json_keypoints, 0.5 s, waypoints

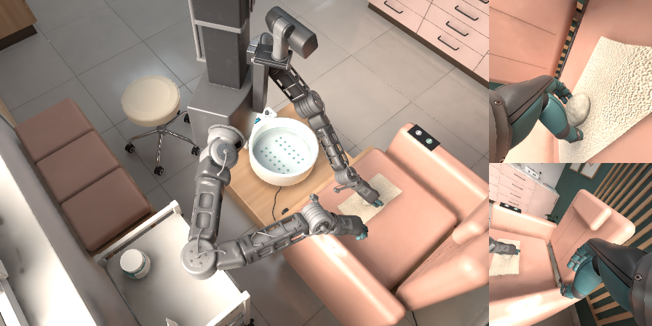R 503 -301 595, 17 6 -98, 93 32 18, 40, tips 15 19 124, 20 74 126, 4 75 125, -13 75 122. L 653 61 183, 41 41 -82, -81 57 -12, 67, tips 14 -5 124, 24 -87 125, 6 -87 125, -10 -41 60. Base. Camera 303 -788 1796, -15 46 -87, 96 29 -1
{"right": {"points": [483.2, -308.0, 713.4, 475.0, -310.3, 590.0, 531.2, -290.7, 600.7], "thumb": [14.8, 18.9, 124.3], "index": [20.5, 74.0, 125.6], "middle": [4.2, 74.8, 125.4], "ring": [-12.6, 74.7, 121.8]}, "left": {"points": [603.7, 11.4, 280.6, 617.6, 85.4, 177.7, 687.8, 35.8, 187.8], "thumb": [14.0, -5.1, 124.2], "index": [23.9, -86.7, 125.3], "middle": [6.1, -86.7, 125.1], "ring": [-10.4, -41.1, 59.8]}, "base": [0.0, 0.0, 0.000]}

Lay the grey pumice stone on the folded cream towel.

{"right": {"points": [483.1, -307.8, 713.3, 474.9, -310.1, 589.9, 530.9, -290.6, 600.6], "thumb": [14.7, 18.6, 124.3], "index": [20.8, 73.9, 125.1], "middle": [4.6, 74.5, 125.8], "ring": [-12.8, 74.4, 121.6]}, "left": {"points": [603.1, 11.5, 299.2, 616.9, 85.6, 196.1, 687.4, 35.5, 206.4], "thumb": [14.6, -5.8, 124.2], "index": [23.9, -87.8, 125.3], "middle": [6.1, -87.8, 125.0], "ring": [-10.4, -40.6, 65.1]}}
